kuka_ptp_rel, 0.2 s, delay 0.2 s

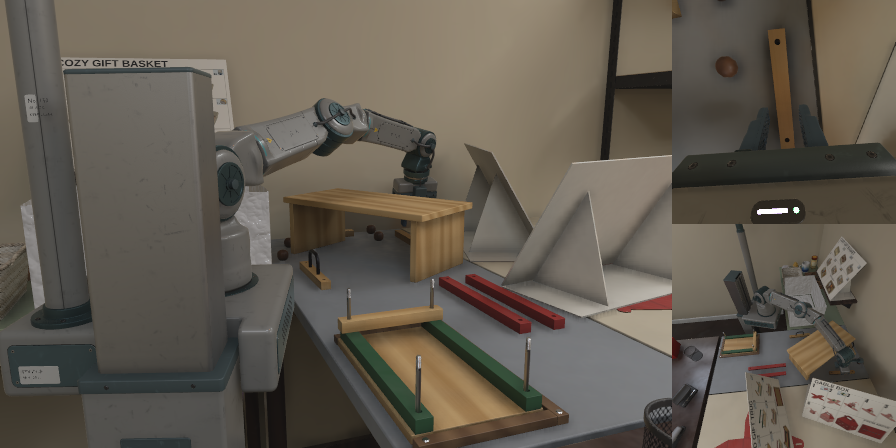R joints 27 74 -36 35 48 71 117, 688 -418 65, 22 5 -97, 22 -97 1, 35. Torso joints 606. Base. Camera -739 -210 350, 98 0 -20, 0 -100 -2

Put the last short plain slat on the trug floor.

PTP_REL {A1 -0.20, A2 -0.30, A3 0.05, A4 0.70, A5 0.11, A6 -0.47, A7 -0.36}
